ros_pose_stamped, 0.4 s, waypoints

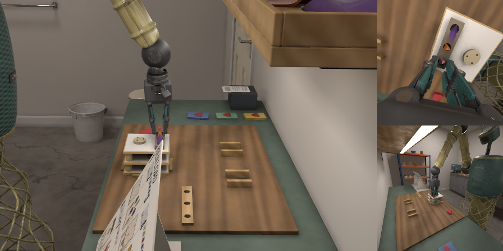R 671 -117 126, 3 3 -100, -100 -5 -3, 21. Base. Camera 703 -1417 660, 4 92 -38, 100 -4 2
pose: {position: {x: 0.6709, y: -0.1167, z: 0.1257}, orientation: {x: -0.726, y: 0.687, z: 0.000, w: 0.022}}
gripper: {position: 0.0211}
base: {forward: 0.0000, left: 0.0000, turn_left: 0.000}

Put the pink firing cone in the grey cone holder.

pose: {position: {x: 0.6678, y: -0.1219, z: 0.1286}, orientation: {x: -0.773, y: 0.630, z: -0.005, w: 0.078}}
base: {forward: 0.0001, left: 0.0000, turn_left: 0.000}
